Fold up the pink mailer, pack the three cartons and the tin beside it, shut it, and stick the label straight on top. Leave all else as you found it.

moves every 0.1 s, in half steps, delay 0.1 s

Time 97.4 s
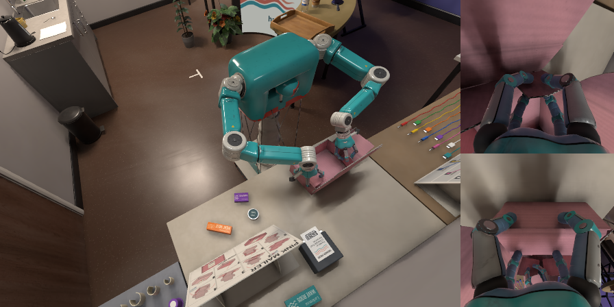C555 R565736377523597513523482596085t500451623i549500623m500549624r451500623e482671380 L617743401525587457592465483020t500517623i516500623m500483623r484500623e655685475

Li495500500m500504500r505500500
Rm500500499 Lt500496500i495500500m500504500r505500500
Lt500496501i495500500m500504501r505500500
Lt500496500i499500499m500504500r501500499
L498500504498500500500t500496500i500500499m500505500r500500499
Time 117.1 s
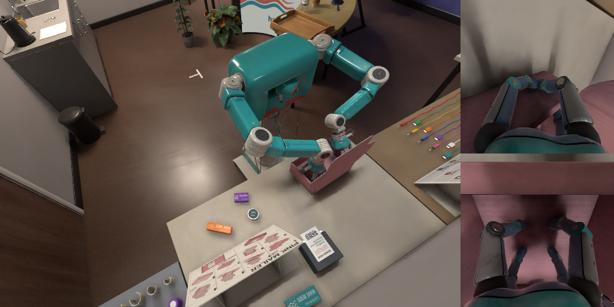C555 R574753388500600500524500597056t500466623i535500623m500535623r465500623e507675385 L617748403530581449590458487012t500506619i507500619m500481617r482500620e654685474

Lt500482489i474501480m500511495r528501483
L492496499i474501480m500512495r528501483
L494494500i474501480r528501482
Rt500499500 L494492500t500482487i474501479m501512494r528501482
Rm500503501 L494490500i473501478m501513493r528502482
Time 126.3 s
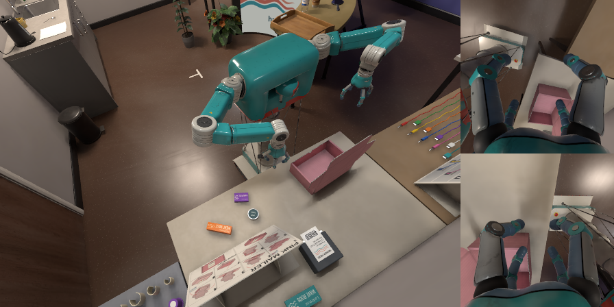C555 R527721392500600500524500597057t500465623i535500623m500535623r465500623e457651385 L630696461500600500600500501104t500559623i559500623m500441623r441500623e676652515

L500498502
hold
L500496502
R500488502e496508498 L500488500e500500496
R500474500e492508497 L500474500e502498494
R498460500e492500497 L498458502e502490494
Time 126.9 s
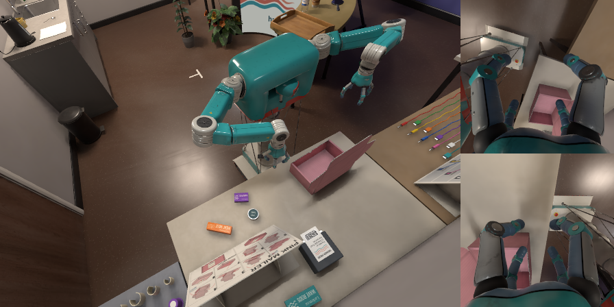C555 R527720392500600500524500597057t500465623i535500623m500535623r465500623e456652385 L630694461500600500600500501104t500559623i559500623m500441623r441500623e676652516

R498448502e494490500 L498448502e501478492
R500444502e496484500 L500446502e498472494
R500456502e498484500 L500456502e500476496
R500462502e498482500 L500460502e500476496
R500458502e498480500 L498458500e500472496
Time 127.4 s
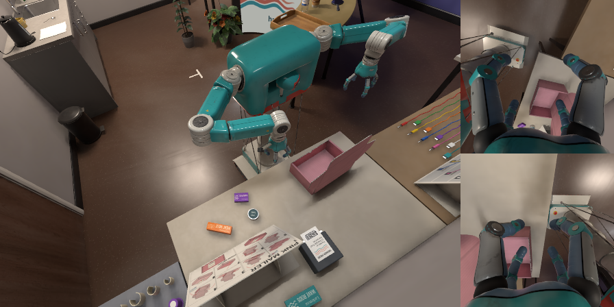C555 R527708391500600500524500597057t500465623i535500623m500535623r465500623e455649385 L630682461500600500600500501104t500559623i559500623m500441623r441500623e676646515

R498458502e498484500 L498460500e500472496
R498470502e498490500 L500470502e500478498
R500486502e500504500 L500484502e502496500
Re498510500
hold
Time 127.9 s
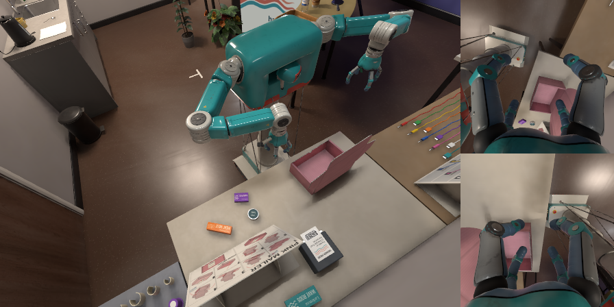C555 R527699391500600500524500597057t500465623i535500623m500535623r465500623e455646385 L630674461500600500600500501104t500559623i559500623m500441623r441500623e676640514

hold
hold
hold
B500500497
B499500491
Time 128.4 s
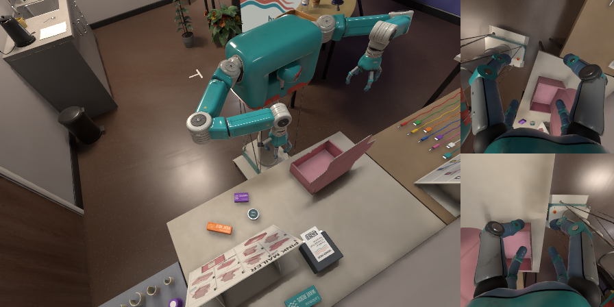C555 R527700391500600500524500597057t500465623i535500623m500535623r465500623e455647385 L630674461500600500600500501104t500559623i559500623m500441623r441500623e676640514

B499500482
B499500474
L498498502 B498499468
R498498500 L498498500 B498498462
L498498500 B498497455
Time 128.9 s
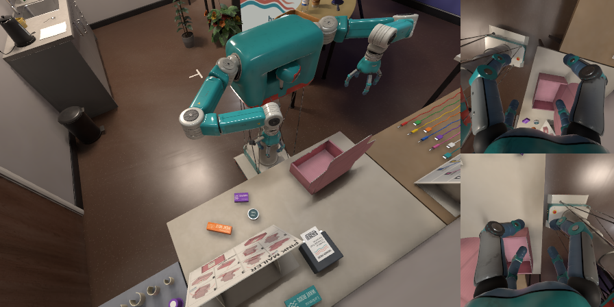C555 R518699394500600500532500595057t500465623i535500623m500535623r465500623e448646391 L627674455500600500600500493104t500559623i559500623m500441623r441500623e677640505

R498498500 B497495449
B496494443
B496492437
L500498500 B496490431
R498498500 B496488426
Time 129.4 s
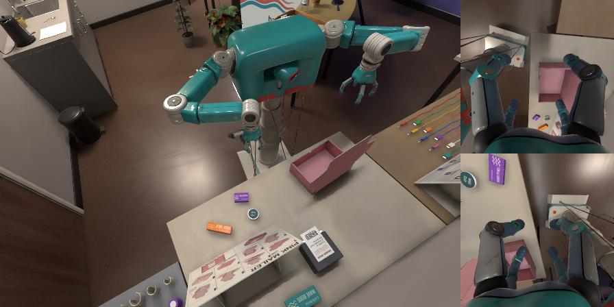C555 R498699401500600500550500587057t500465623i535500623m500535623r465500623e429646412 L617674439500600500596500473104t500559623i559500623m500441623r441500623e676640480

B497486421
B497484417
L498496500 B497482416
B497480411
R498498502 B499477407
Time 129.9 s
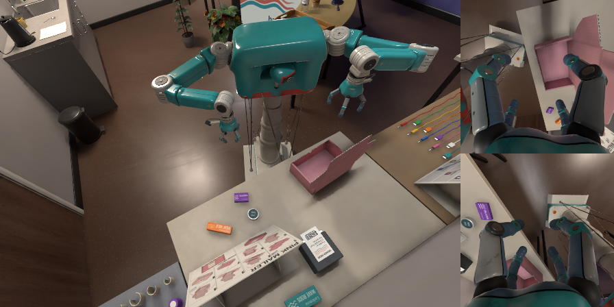C555 R474699418500600500572500570057t500465623i535500623m500535623r465500623e411646446 L598674422500600500586500448104t500559623i559500623m500441623r441500623e666640447

B499475408
B500472415
B499470418
L500498502 B499467425
B499464427
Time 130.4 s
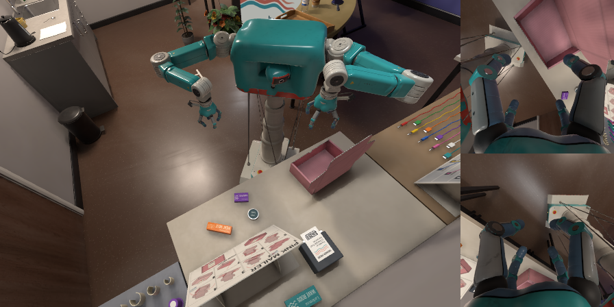C555 R451699443500600500590500543057t500465623i535500623m500535623r465500623e400646492 L570674407500600500564500423104t500559623i559500623m500441623r441500623e642640407

B498462426
B498460435
L504498500 B498457435
B498455437
B498452451
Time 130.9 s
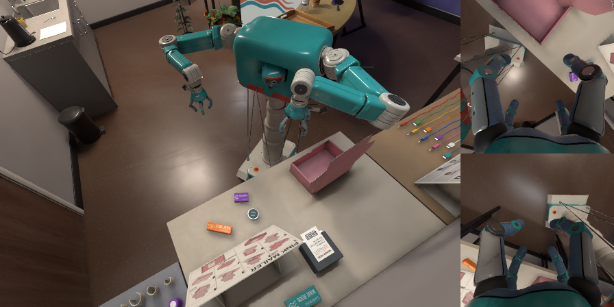C555 R438699470499600500599501515057t500465623i535500623m500535623r465500623e403646530 L542674401500600500540500408104t500559623i559500623m500441623r441500623e611640381

R500498498 B497450457
B497449459
B496447461
L498498502 B496445468
B497444471
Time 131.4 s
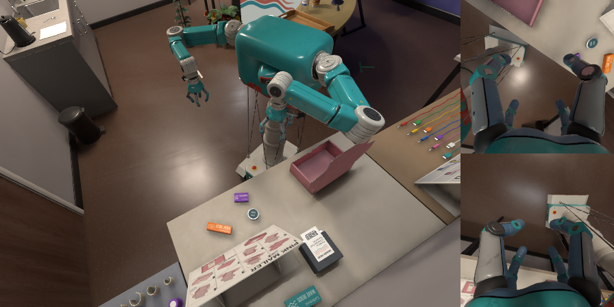C555 R433700485500600500600500500057t500465623i535500623m500535623r465500623e410646552 L525674400500600500525500403104t500559623i559500623m500441623r441500623e588640369

B497443477
R498498500 B497441497
L502498498 B497440504
R506494500500500500500 B498441502
B504440503
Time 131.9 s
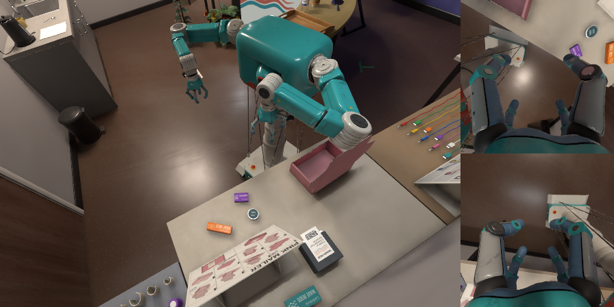C555 R432699491500600500600500492057t500465623i535500623m500535623r465500623e414646561 L518674400500600500517500401104t500559623i559500623m500441623r441500623e577640364

B513440512
R494502494 B521441516
B528441517
B536442518
L504496504 B543442518
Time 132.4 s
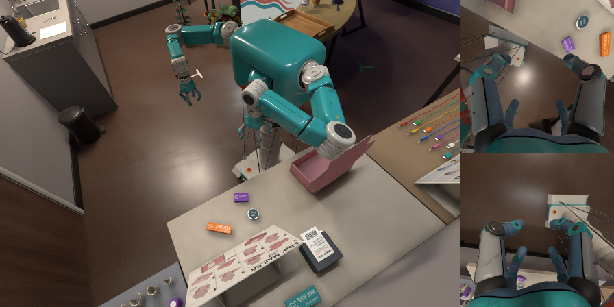C555 R421700487500600500599500488057t500465623i535500623m500535623r465500623e408647559 L503674393500600500514500401104t500559623i559500623m500441623r441500623e563640356

B548443517
B554444516
B559445516
B562446516
B565447516
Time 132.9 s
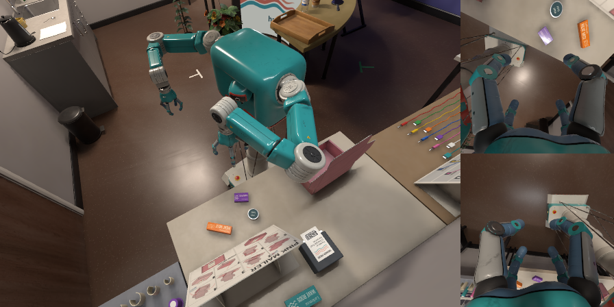C555 R396700470500600500599500486057t500465623i535500623m500535623r465500623e385646543 L477674374500600500512500401104t500559623i559500623m500441623r441500623e537640337

B566447516
B567448516
B566449516
B564450516
B562451516
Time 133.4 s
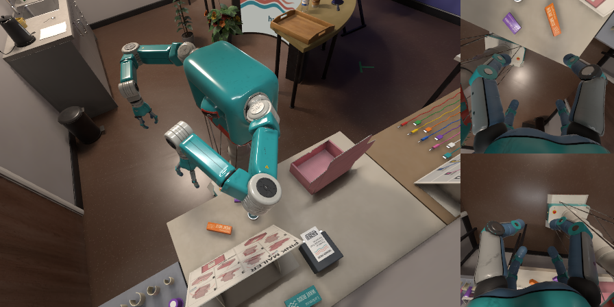C555 R365700450500600500599500484057t500465623i535500623m500535623r465500623e356646523 L444674353500600500510500400104t500559623i559500623m500441623r441500623e503640314

B558452517
B553452517
R504496502 B547453518
B541453518
B534454519
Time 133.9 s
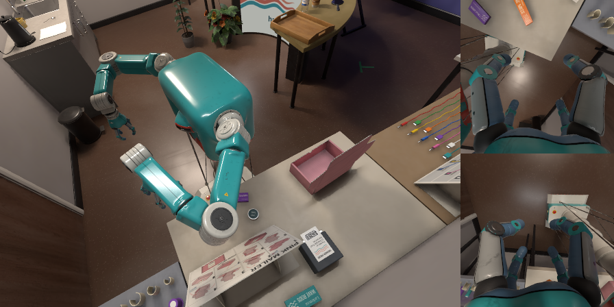C555 R340700434500600500598500482057t500465623i535500623m500535623r465500623e331646507 L416674335500600500508500400104t500559623i559500623m500441623r441500623e474640295

B526454520
B517454521
L506496502 B509454522
hold
hold
